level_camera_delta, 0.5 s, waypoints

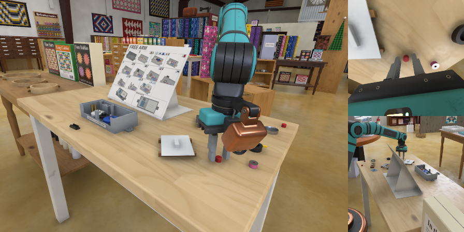R 124 258 406, 0 100 0, 96 0 27, 30. Base. Camera 277, 1 36 93, 100 -4 0

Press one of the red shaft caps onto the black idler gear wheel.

R500504499500499500470 B500500500
